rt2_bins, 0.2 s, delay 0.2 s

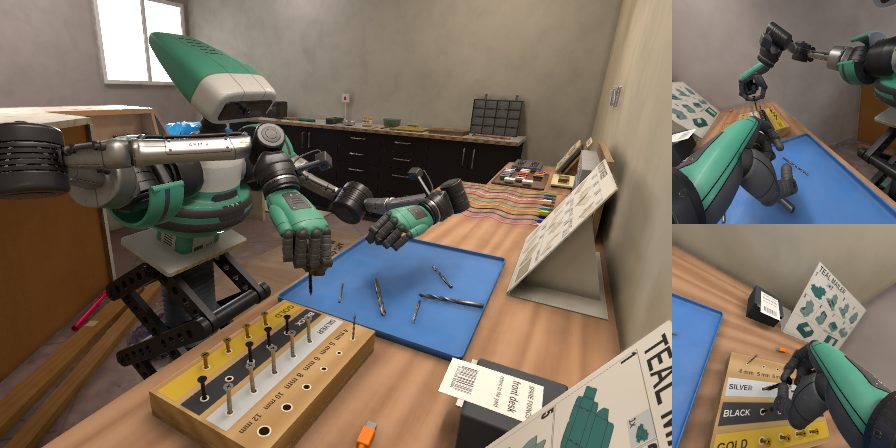R 548 -246 142, 7 -6 -100, 91 -41 9, 0, tips 18 36 106, 19 52 108, 6 44 67, -10 41 59, -21 41 53. L 531 28 99, -57 -29 -77, 6 92 -40, 11, tips 18 -28 106, 17 -66 108, 6 -43 74, -10 -40 66, -21 -39 60. Base. Camera 862 -736 426, -46 83 -32, 87 49 4

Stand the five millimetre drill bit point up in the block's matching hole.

0 129 88 123 125 129 127 255 128 128 128 128 128 128 128 128 128 128 128 128 128 128 128 125 110 118 134 98 83 225 128 128 128 128 128 128 128 128 128 128 128 128 128 128 128 128 128 128
